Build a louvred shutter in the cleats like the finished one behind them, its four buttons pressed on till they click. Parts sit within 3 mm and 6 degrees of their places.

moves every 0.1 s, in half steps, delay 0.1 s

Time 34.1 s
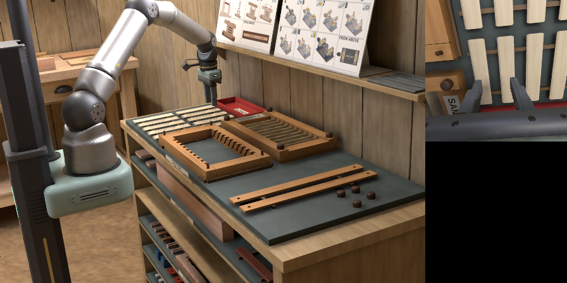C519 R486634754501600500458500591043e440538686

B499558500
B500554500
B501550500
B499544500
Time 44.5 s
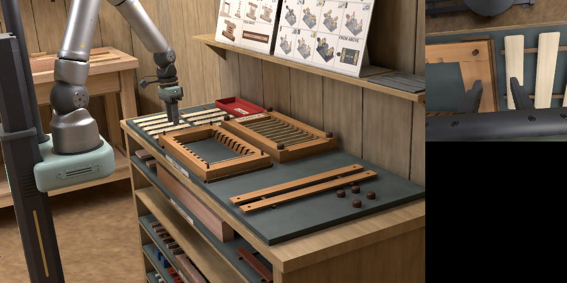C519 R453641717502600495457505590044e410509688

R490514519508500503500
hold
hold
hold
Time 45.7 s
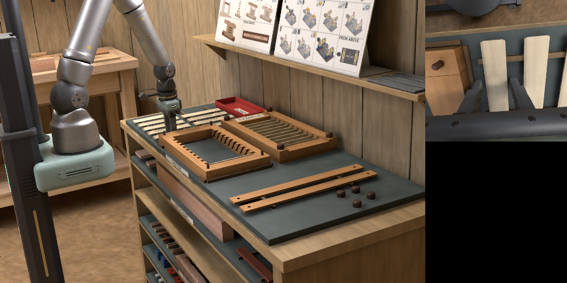C519 R451653720500600500458500591044e417514694

hold
hold
R500500500500500500460
R500500500500500500460
R500500500500500500461
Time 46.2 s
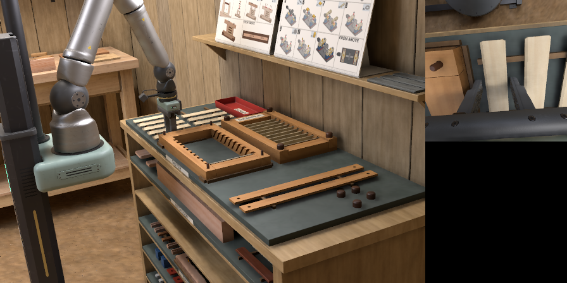C519 R451653720500600500458500591033e417514694

hold
R500492500
R500476500
R504452493494500498500
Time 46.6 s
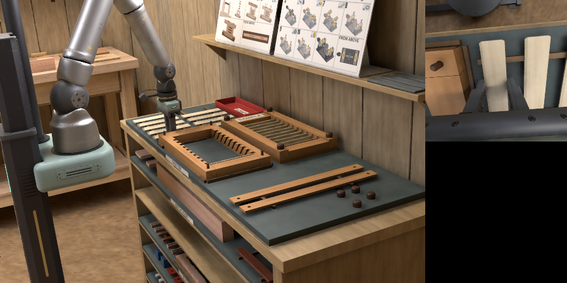C519 R451651720500600500458500591033e416513692

R512426479487500494500
R524422456482500491500
R540440428476500489500
R553466410472502488500
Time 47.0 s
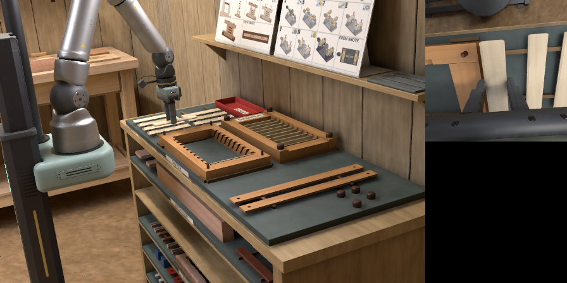C519 R455636713505599490458511590033e406507685

R555486402473500487500
R556498401474500488500
R557502399476500489500
R557502399476500489500
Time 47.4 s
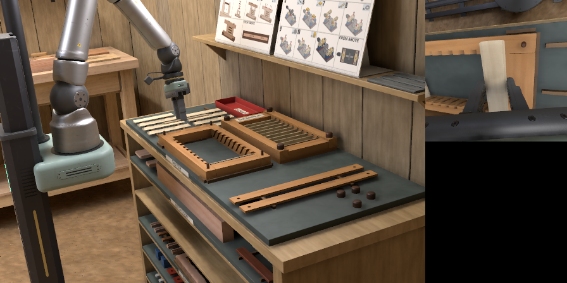C519 R467633692513595471460532586033e408508685

R557502399476500486500
R557502399476500486500e525518531
R556502401476500489500
R558502402476500489500
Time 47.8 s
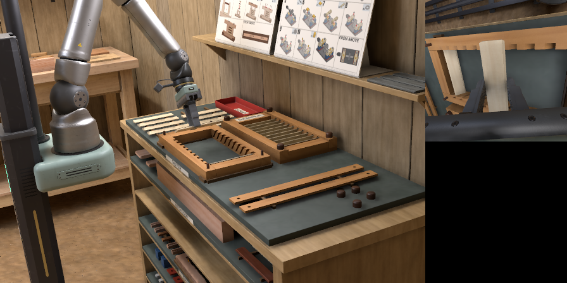C519 R479633669521587455464550579033e413511690

R556502401476500489500
R556502401476500489500
R558506402477500487500
R553516410477498487500
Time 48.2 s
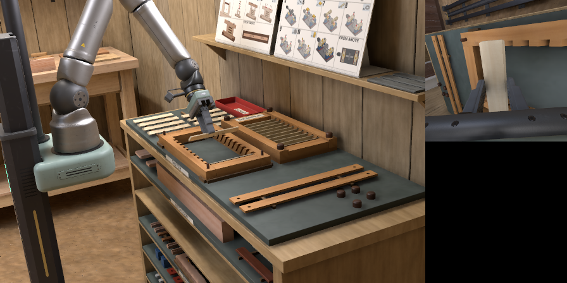C519 R492633647527575440469566569033e424519699

R545528422478498490500
R529534452484500492500
R507534490
R495524511
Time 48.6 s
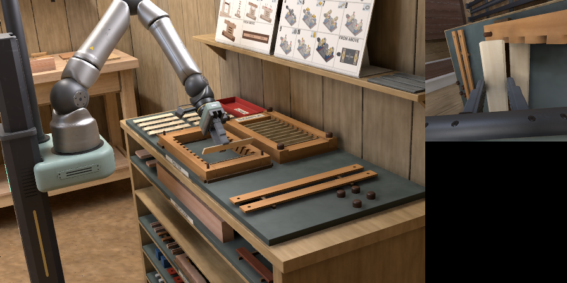C519 R500639633532565431473576559033e433535713

R496512507
R499504502499500502500
hold
hold
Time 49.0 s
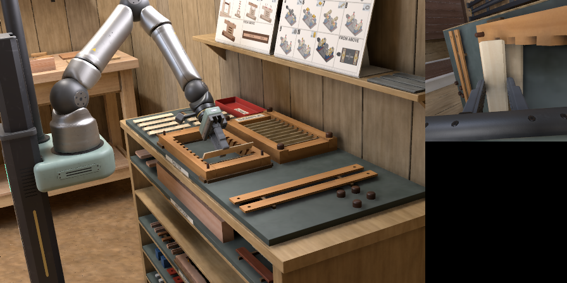C519 R499641635532564431473577558033e433537715

R497508505
R493514510
R492520516
R491524518
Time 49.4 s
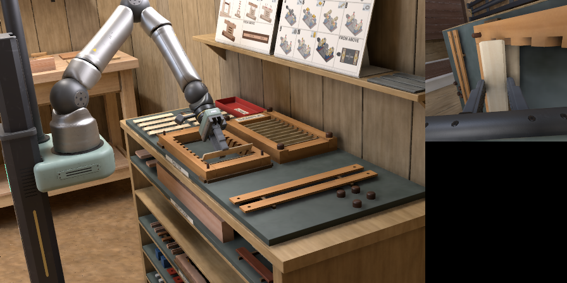C519 R498643637532564430473577558033e433539717

R492522516
R493518514
R494512508
hold
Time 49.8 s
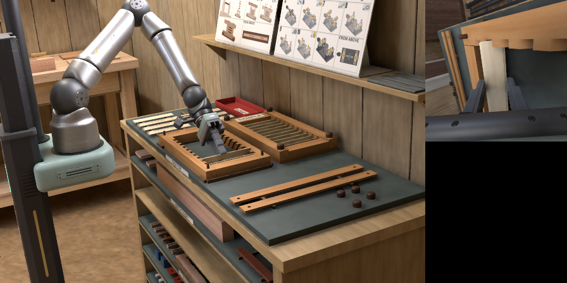C519 R496648640532564430473577558033e433543721

hold
hold
R500500500500500500511
hold
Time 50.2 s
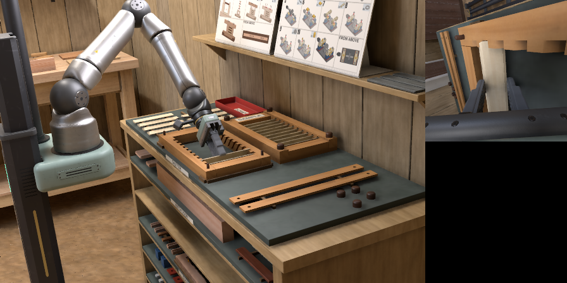C519 R496648640532564431473577558033e433543721

hold
hold
R498494506
R492484516
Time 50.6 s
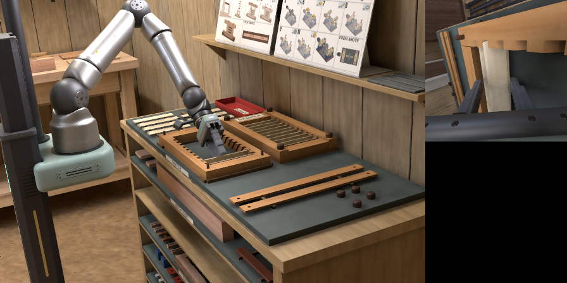C519 R496648641532564430473577558044e432542721

R488466533503500502500
R487442549511500505500
R489440567519500508500
R494458589524500511500
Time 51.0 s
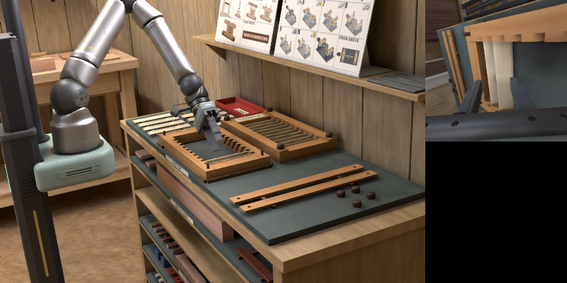C519 R493637651530571436470571564044e424524707

R500478605524500514500
R498492611524500514500
R497500613526500512500
R497502616527500513500
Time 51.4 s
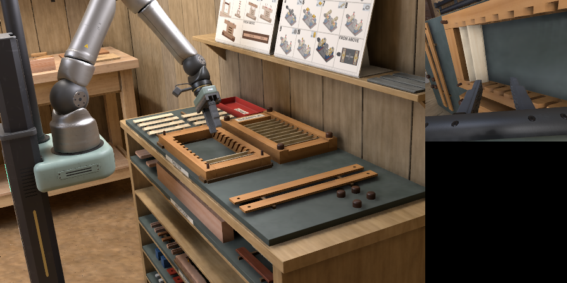C519 R493634675523584451464554576044e421517697

R497502616527500513500
R499502614526500512500
R497502613526500512500
R497504613526500512500
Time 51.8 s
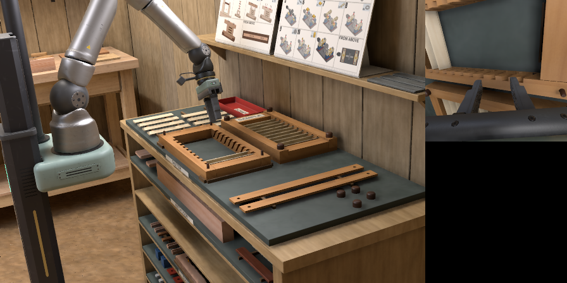C519 R493634701515594468460535585044e423517695

R497508613526500512500
R499516614527500513500
R497526609527500513500
R499534603526500512500
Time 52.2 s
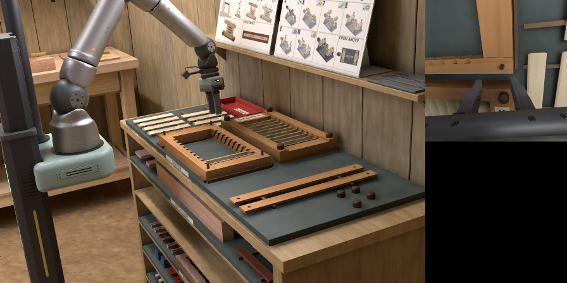C519 R492637726505599488458514590044e429522698

R499534585522500510500
R498528557516500506500
R499518531508500503500
hold
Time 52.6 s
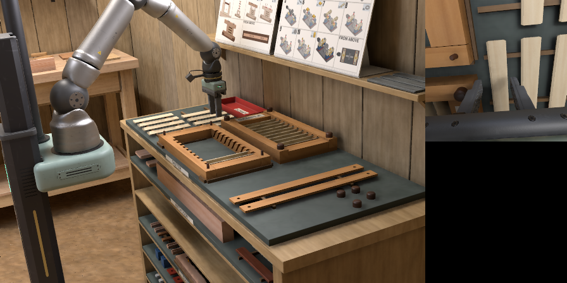C519 R492643740500600499457501590044e435527700

R502502501502500501500
hold
hold
R498500499
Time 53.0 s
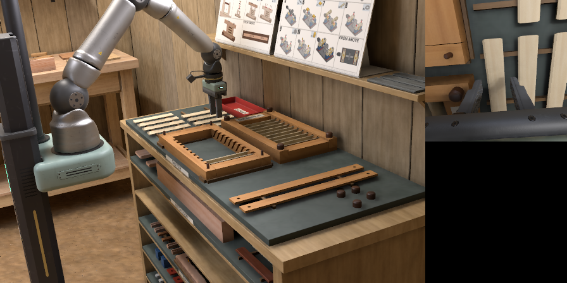C519 R492643740500600500457500591044e435527700

R498502499
R500508500
R501518498
R501530498
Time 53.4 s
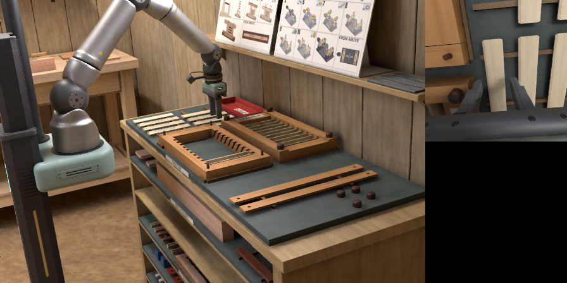C519 R492645740500600500457500590044e436528700

R501540498
R500534500
R500522500
R500510500
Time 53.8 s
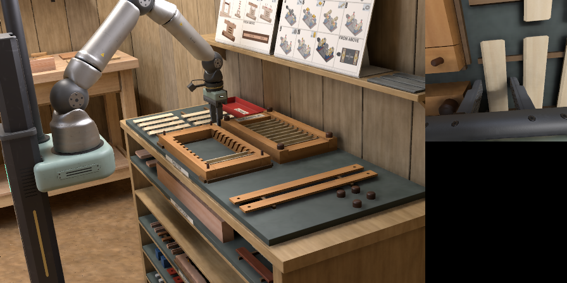C519 R492652740500600500457500591044e439531702

hold
hold
R500500500501500498460
R500500500501500498460
R500500500500500500465
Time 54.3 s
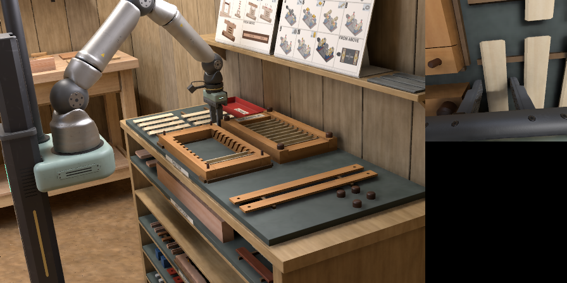C519 R492653739500600500457500591033e439531702

R502500501
R502496501
R500484500
R501464496498500499500
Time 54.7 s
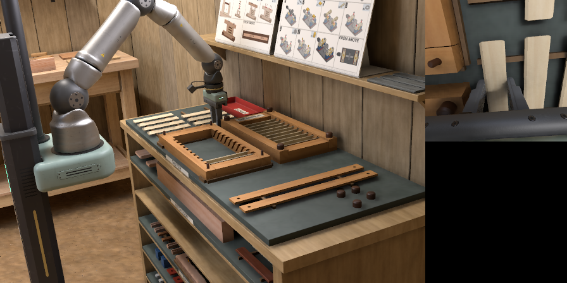C519 R493652740500600500457500591033e438531702

R499438483491500496500
R502420465483500493500
R504430436478500490500
R507454406474500488500
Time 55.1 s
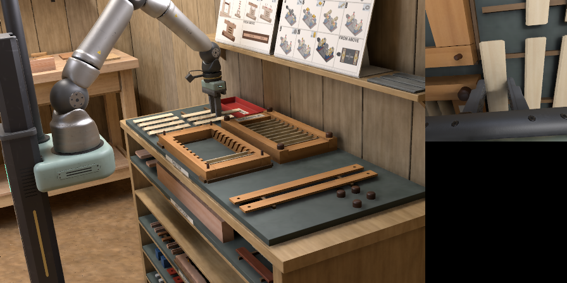C519 R493638734504600491457509590033e429523699

R507478392474500488500
R506492386474500488500
R506500386476500489500
R507500385476500489500
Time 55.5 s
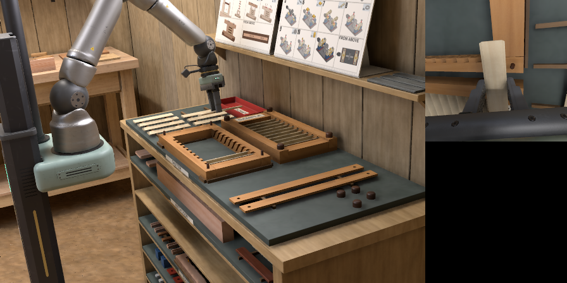C519 R494633710513595473459530586033e424518696

R509500386476500489500
R508500387476502489500
R508500387476502489500
R508500387476500489500
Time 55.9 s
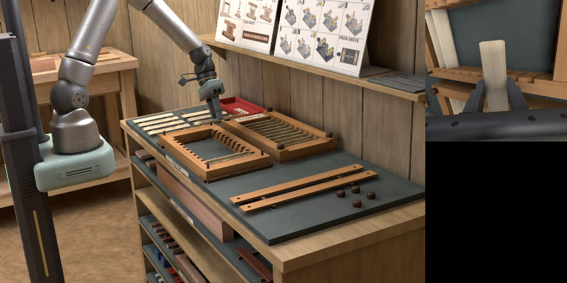C519 R495633684520588456463548580033e422517696

R508500387476500489500
R508500387476500489500
R506504389476500489500
R507508392477500487500
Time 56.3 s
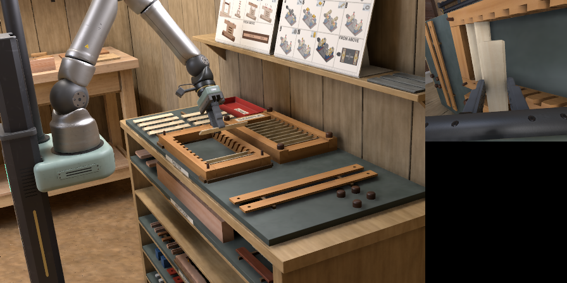C519 R497634659527577442467564569033e424520700

R504520404479500488500
R499530425481500490500
R493532467487500494500
R491530503
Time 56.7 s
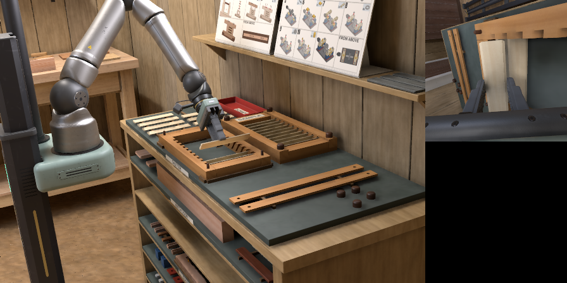C519 R497638640532565431473576559033e429532714

R495518511
hold
hold
hold
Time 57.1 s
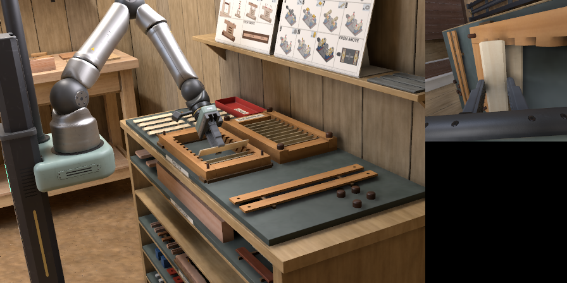C519 R496641641532564430473577558033e429534716

R497508505
R495514511502498501500
R494520516
R492522516
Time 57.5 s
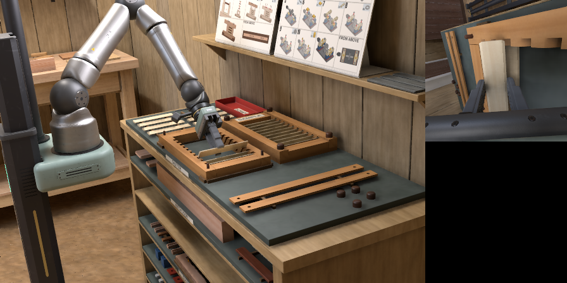C519 R495644643532565431472576559033e429536718

R491522518
R493520514
R496510507
R499502502
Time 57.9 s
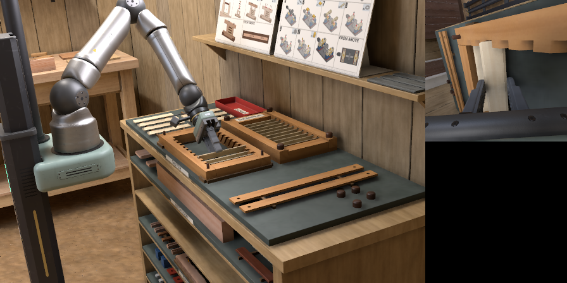C519 R493648646532565431472576559033e429540721

R500500500
hold
R500500500500500500511
hold
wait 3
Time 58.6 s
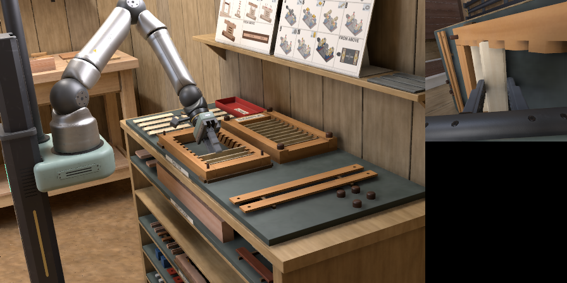C519 R493648646532565431472576559033e429540721

hold
R499498502
R495490511
R489476524
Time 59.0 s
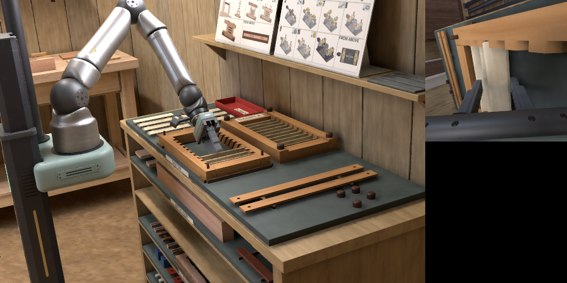C519 R493648647532565431472576559044e428538721

R480454537508500503500
R471438551514500507500
R460448567519500510500
R451470588526500512500
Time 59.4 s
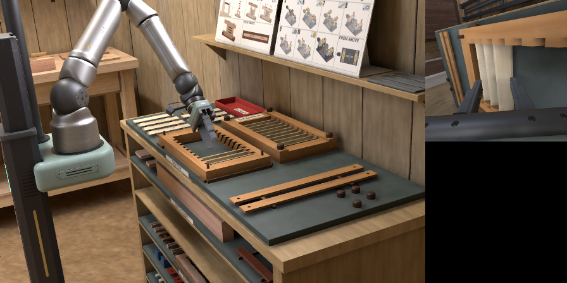C519 R488637657530571436470571564044e417520706

R446486596527500513500
R444496595524500514500
R445502598524502514500
R444502599526502512500
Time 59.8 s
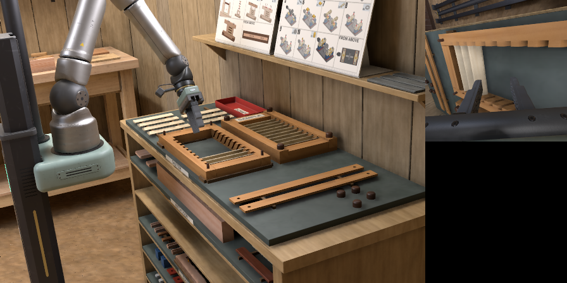C519 R476634678523584451464554576044e409511694

R442502598526500512500
R441502600527500513500
R443502601527500513500
R444504599527500513500
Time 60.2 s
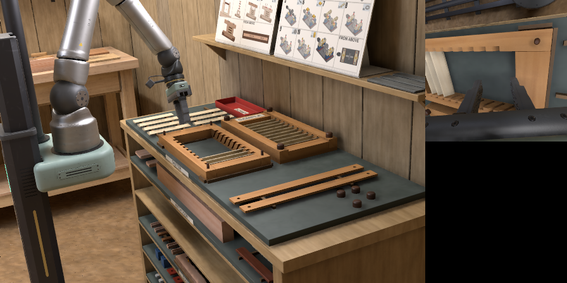C519 R464634700515594469460534585044e405509690

R444512602527500513500
R445520601526500515500
R447532594524500514500
R451538585524502511500
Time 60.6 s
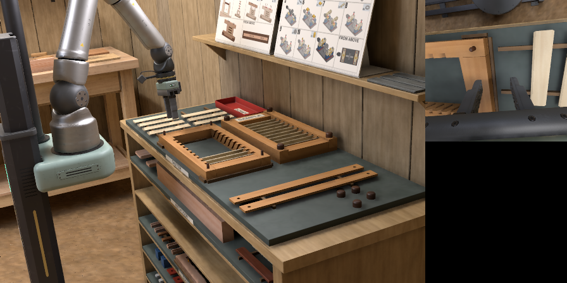C519 R452637722506599488458514590044e406509692

R464532562519502508500
R479522539513500506500
R490512519
hold
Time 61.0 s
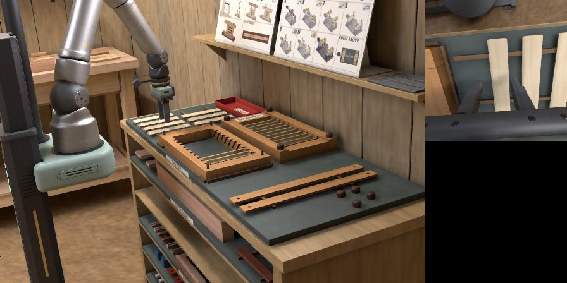C519 R445643734500600499458501591044e408511695

hold
hold
hold
R500508500
